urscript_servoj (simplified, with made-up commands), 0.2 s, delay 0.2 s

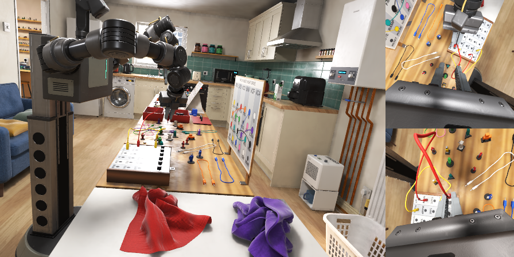R joints 105 32 -107 96 -58 36 46, 516 -136 988, -23 46 -86, 90 44 0, 9. L joints 127 12 -104 105 -51 21 -54, 492 -35 1129, 16 -39 -91, -93 -37 0, 26. Torso joints 704. Base. Camera 716 -1257 1215, -8 97 -23, 99 10 10
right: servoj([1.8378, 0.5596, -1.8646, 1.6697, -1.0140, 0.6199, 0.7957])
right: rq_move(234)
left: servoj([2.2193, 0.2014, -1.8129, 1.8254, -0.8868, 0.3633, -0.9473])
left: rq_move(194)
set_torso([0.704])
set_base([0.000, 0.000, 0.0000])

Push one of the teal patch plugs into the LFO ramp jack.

right: servoj([1.9098, 0.6057, -2.0817, 1.5587, -1.1200, 0.8538, 0.2444])
right: rq_move(255)
left: servoj([2.2092, 0.3077, -1.9189, 1.8979, -0.9601, 0.2832, -0.7560])
